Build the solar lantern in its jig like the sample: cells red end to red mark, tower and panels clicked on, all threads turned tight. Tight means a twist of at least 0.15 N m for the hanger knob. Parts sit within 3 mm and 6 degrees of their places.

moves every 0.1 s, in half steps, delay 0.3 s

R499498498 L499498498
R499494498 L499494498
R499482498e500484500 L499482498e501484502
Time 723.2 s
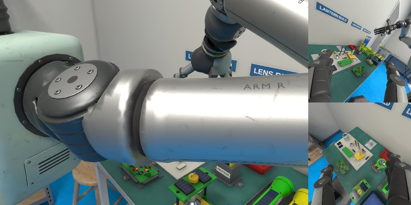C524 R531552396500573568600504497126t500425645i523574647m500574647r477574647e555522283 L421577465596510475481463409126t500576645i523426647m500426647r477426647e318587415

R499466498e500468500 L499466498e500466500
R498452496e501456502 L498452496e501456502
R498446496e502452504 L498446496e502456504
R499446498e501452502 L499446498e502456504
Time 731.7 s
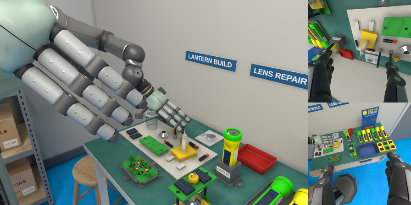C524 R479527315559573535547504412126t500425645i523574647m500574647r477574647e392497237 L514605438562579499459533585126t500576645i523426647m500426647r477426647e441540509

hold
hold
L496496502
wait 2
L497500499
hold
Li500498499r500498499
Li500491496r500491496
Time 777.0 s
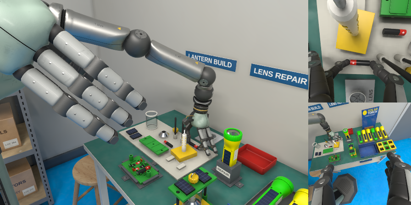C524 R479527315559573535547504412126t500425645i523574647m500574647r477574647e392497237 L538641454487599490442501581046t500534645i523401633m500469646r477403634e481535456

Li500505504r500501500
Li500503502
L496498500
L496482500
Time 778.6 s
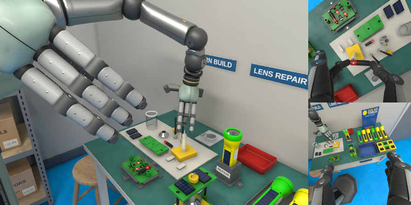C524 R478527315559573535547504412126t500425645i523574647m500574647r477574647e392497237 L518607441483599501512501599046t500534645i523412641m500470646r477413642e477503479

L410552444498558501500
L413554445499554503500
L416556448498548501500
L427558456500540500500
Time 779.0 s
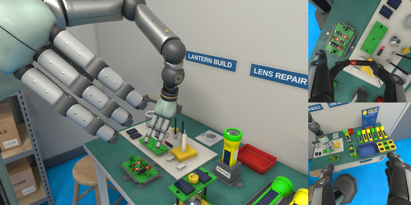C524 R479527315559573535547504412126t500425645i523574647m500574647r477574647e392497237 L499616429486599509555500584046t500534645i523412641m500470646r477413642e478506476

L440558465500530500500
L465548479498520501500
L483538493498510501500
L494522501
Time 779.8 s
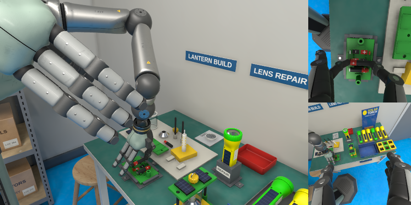C524 R479527315559573535547504412126t500425645i523574647m500574647r477574647e392497237 L481635418489598514580501559046t500534645i523412641m500470646r477413642e482518465

hold
L501500502
L503500501
hold
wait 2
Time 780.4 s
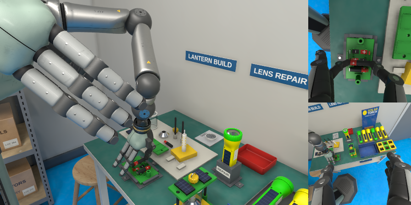C524 R479527315559573535547504412126t500425645i523574647m500574647r477574647e392497237 L482635418489598514580501560046t500534645i523412641m500470646r477413642e482518465

L496500500501502497500
L495504498
L495506498
L497506499
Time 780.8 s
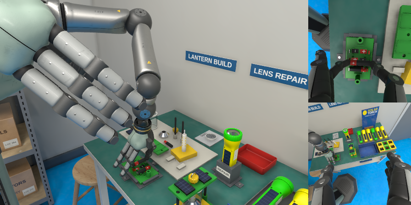C524 R479527315559573535547504412126t500425645i523574647m500574647r477574647e392497237 L482635418490598514581500559046t500534645i523412641m500470646r477413642e482518464

L498506501
L498506501
hold
hold
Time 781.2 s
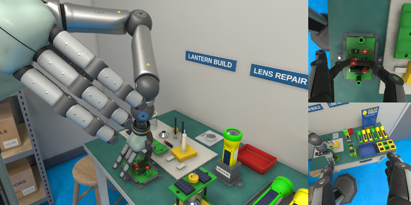C524 R479527315559573535547504412126t500425645i523574647m500574647r477574647e392497237 L482636418490598514581500559046t500534645i523412641m500470646r477413642e482519464

hold
Lt500497500i500498499m500504500r500498499
Lt500501500i500499500m500501500r500499500
Lm500499500
Lt500501500
Lt500501500m500499500r500501500
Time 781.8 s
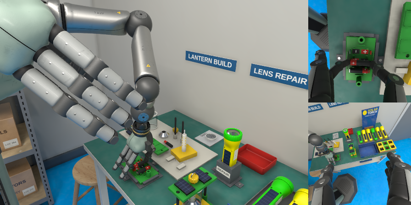C524 R479527315559573535547504412126t500425645i523574647m500574647r477574647e392497237 L481637418490598514581500559047t500534645i523411640m500469647r477413641e482520463

Lt500502500m500498500r500500501
Lt500503500i500498499m500497500r500501501
Li500493495m500496500r500492495
Li500494496r500490492
Lt500501500i500490493r500491494
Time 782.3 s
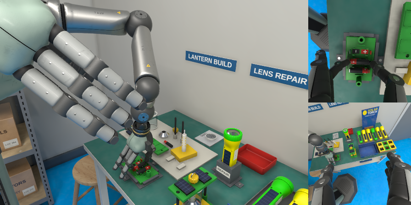C524 R479527315559573535547504412126t500425645i523574647m500574647r477574647e392497237 L482637418490598514581500559050t500536645i523413641m500467647r477413641e482520463

Li500490492r500489491
Li500492493
Li500494495r500494495
Lr500496497
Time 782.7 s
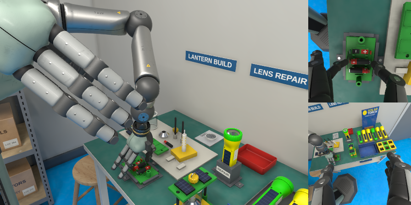C524 R479527315559573535547504412126t500425645i523574647m500574647r477574647e392497237 L482637418490598514581500559055t500538645i523405636m500464647r477406637e482519463

Li500496496
L500494504496500497500i500498498r500499499
L505484511488500493500
L512484516482500487500i500497497
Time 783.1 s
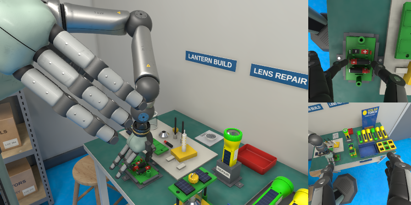C524 R479527315559573535547504412126t500425645i523574647m500574647r477574647e392497237 L482637418490598514581500559055t500538645i523399631m500464647r477398630e482520463

L519496520479500486500r500498498
L515504517484500490500
L507508510
L501510502
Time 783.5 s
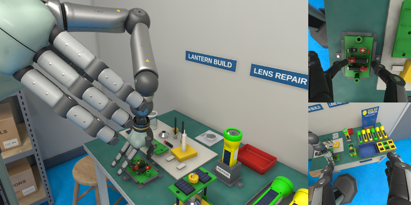C524 R479527315559573535547504412126t500425645i523574647m500574647r477574647e392497237 L484635419497600505581500559055t500538645i523400631m500464647r477399631e478518475

L499516498
L500518500
L499514503
L500506504501498497500m500498502
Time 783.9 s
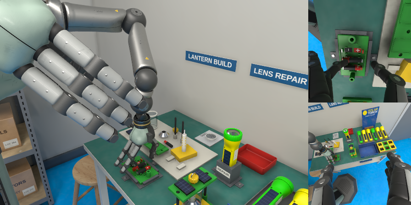C524 R478527315559573535547504412126t500425645i523574647m500574647r477574647e392497237 L485636421499600500581501559055t500538645i523400631m500464646r477399631e477518478

L498494505m500498503
L497488504
L498490501
Lm500501500
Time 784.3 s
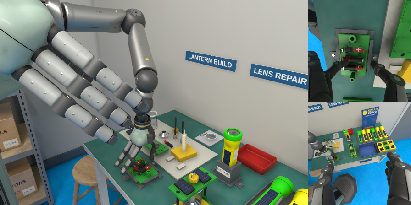C524 R479527315559573535547504412126t500425645i523574647m500574647r477574647e392497237 L486636421499600499581501559055t500538645i523400631m500464646r477399631e476518479

Lm500501499
hold
hold
L496500502
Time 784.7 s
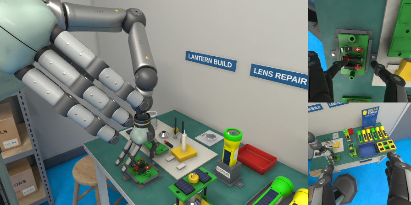C524 R479527315559573535547504412126t500425645i523574647m500574647r477574647e392497237 L486635421500600500581500559056t500538645i523399631m500463647r477399631e476518479

L496502500
L497504499
L498510501
L498518501
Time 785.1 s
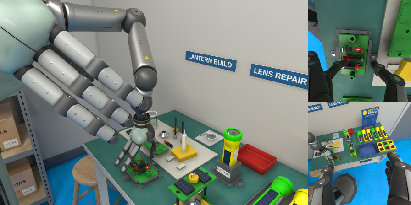C524 R479527315559573535547504412126t500425645i523574647m500574647r477574647e392497237 L485635421500600500581500559055t500538645i523399631m500464647r477399631e476518479

L497520504
L499518503502500499500
L500508504m500498503
L501492506
